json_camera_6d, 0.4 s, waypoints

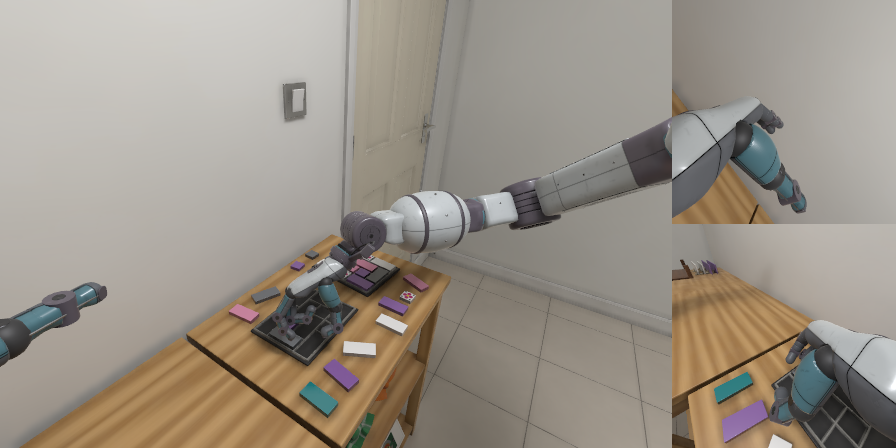R -57 237 707, 0 100 -3, -100 0 -3, 31, tips 24 23 135, 23 95 142, 9 54 92. L -302 74 308, -5 -38 93, 100 -8 2, 119, tips 21 13 152, 30 -130 154, 6 -130 154. Camera 596, 2 -89 -46
{"right": {"position": [-0.057, 0.237, 0.707], "rotation": [0.035, -0.026, -0.999, -0.999, -0.004, -0.035], "gripper": 0.031, "thumb": [0.024, 0.023, 0.135], "index": [0.023, 0.095, 0.142], "middle": [0.009, 0.054, 0.092]}, "left": {"position": [-0.302, 0.074, 0.308], "rotation": [-0.066, -0.923, -0.379, 0.996, -0.081, 0.025], "gripper": 0.119, "thumb": [0.021, 0.013, 0.152], "index": [0.030, -0.130, 0.154], "middle": [0.006, -0.130, 0.154]}}

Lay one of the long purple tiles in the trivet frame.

{"right": {"position": [-0.022, 0.258, 0.688], "rotation": [0.371, -0.005, -0.929, -0.915, 0.166, -0.367], "gripper": 0.026, "thumb": [0.024, 0.026, 0.133], "index": [0.024, 0.093, 0.136], "middle": [0.009, 0.054, 0.093]}, "left": {"position": [-0.303, 0.074, 0.308], "rotation": [-0.066, -0.923, -0.379, 0.996, -0.081, 0.024], "gripper": 0.119, "thumb": [0.021, 0.013, 0.152], "index": [0.030, -0.130, 0.154], "middle": [0.006, -0.130, 0.154]}}
